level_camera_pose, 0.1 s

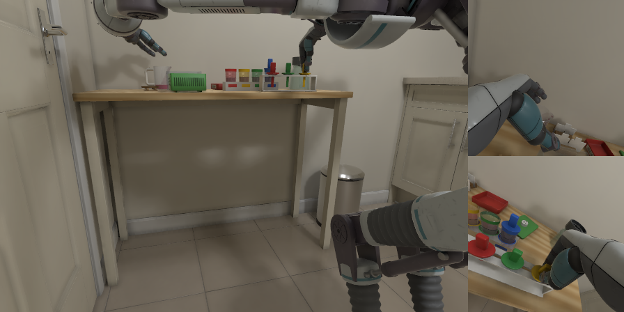R 320 -58 1237, -1 100 4, -14 -4 99, 0, tips 21 43 153, 24 72 155, 9 55 93. L -349 -126 1287, 63 54 55, 57 15 -80, 97, tips 21 0 154, 30 -117 155, 5 -117 155. Camera 887, 0 28 96, 100 0 0
R580485559499600504486496599000t500500500i500500500m500500500 L413469572563554555557515420097t500500500i500500500m500500500

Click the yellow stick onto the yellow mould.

R580484559t503525490i505475489m500500496 Li500499500
